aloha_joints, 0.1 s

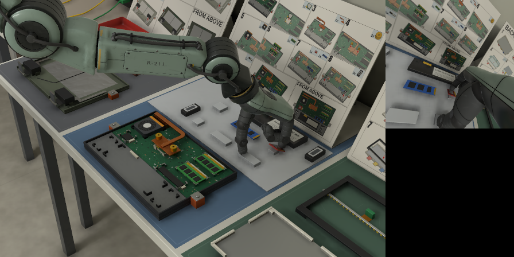R joints 11 32 48 8 -48 -16, 755 -89 23, -7 -1 -100, 100 2 -7, 49, tips 20 9 149, 19 103 150, 8 52 90, -13 48 79. Torso joints 767. Base. Camera 351 -1024 790, 21 79 -58, 96 -27 -3
[0.190, 0.566, 0.831, 0.148, -0.835, -0.284, 0.42, 0.020, 0.009, 0.149, 0.019, 0.103, 0.150, 0.008, 0.052, 0.090, -0.013, 0.048, 0.079, 0.767, 0.000, 0.000, 0.000]

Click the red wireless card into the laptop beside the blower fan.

[0.192, 0.558, 0.851, 0.148, -0.848, -0.284, 0.43, 0.020, 0.009, 0.149, 0.019, 0.103, 0.150, 0.008, 0.052, 0.090, -0.013, 0.048, 0.079, 0.767, 0.000, 0.000, 0.000]
